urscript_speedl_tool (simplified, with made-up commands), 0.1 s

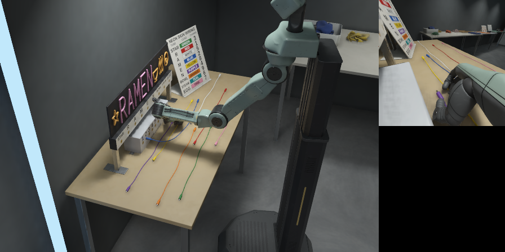R -94 1442 2043, -19 86 48, 93 0 36, 16, tips 22 32 129, 23 81 131, 8 53 89, -13 48 80. Base. Camera 2305, 0 59 81, 100 0 0

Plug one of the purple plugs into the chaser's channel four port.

speedl(in_tool([-0.005, 0.001, 0.039, 0.00, 0.00, 0.00]), a=5)
rq_move(219)
set_thumb([0.000, 0.000, 0.000])
set_index([0.000, 0.000, 0.000])
set_middle([0.000, 0.000, 0.000])
set_ring([0.000, 0.000, 0.000])
set_base([0.000, 0.000, 0.00])
